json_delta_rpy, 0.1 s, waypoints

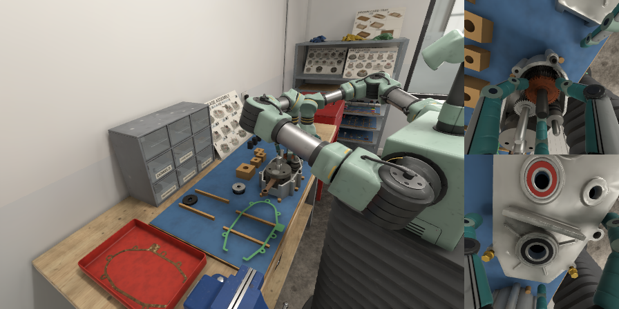R 544 -215 36, 1 -2 -100, -99 -14 0, 142, tips 0 -99 136, 86 49 135, -85 49 136. L 490 -25 98, 0 0 -100, -28 -96 0, 48, tips 0 33 146, 27 -16 146, -27 -16 146. Base. Camera -47 655 567, 72 -51 -47, -60 -80 -6

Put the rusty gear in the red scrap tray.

{"right": {"position": {"x": -0.1, "y": 0.0, "z": 0.1}, "index": {"index_x": -0.3, "index_y": -0.3, "index_z": 0.2}, "middle": {"middle_x": 0.2, "middle_y": -0.2, "middle_z": 0.2}}, "left": {"position": {"x": -0.3, "y": 0.0, "z": 21.2}, "rotation": {"roll": -0.5, "pitch": 0.2, "yaw": -0.4}, "grip": 0.24, "thumb": {"thumb_x": 0.0, "thumb_y": -11.1, "thumb_z": -3.2}, "index": {"index_x": -11.1, "index_y": 7.9, "index_z": -4.2}, "middle": {"middle_x": 10.6, "middle_y": 6.8, "middle_z": -3.8}}, "base": {"forward": 0.4, "left": -0.3, "turn_left": 0.0}}
